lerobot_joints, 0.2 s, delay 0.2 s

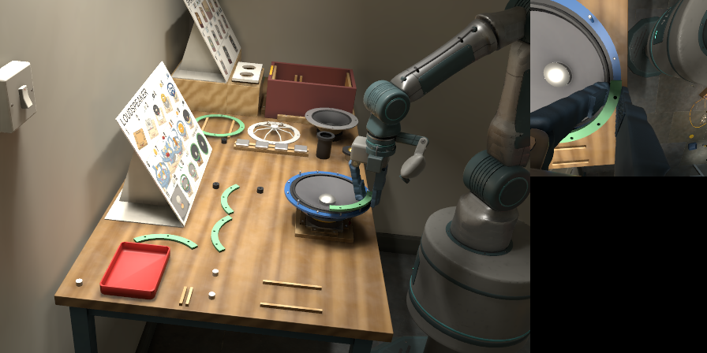R joints -45 -1 125 -2 60 -48, 283 244 103, -3 -7 -100, -100 -6 4, 16. Torso joints 15. Base. Camera 70 1373 762, 35 -80 -49, -90 -44 8
{"j1.pos": -44.9, "j2.pos": -0.8, "j3.pos": 124.6, "j4.pos": -1.6, "j5.pos": 60.0, "j6.pos": -47.8, "grip.pos": 18, "t1.pos": 15.0, "forward.pos": 0.0, "left.pos": 0.0, "turn_left.pos": 0.0}

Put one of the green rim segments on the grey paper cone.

{"j1.pos": -45.0, "j2.pos": -0.5, "j3.pos": 124.4, "j4.pos": -1.8, "j5.pos": 60.4, "j6.pos": -47.5, "grip.pos": 34, "t1.pos": 14.9, "forward.pos": 0.0, "left.pos": 0.0, "turn_left.pos": 0.0}
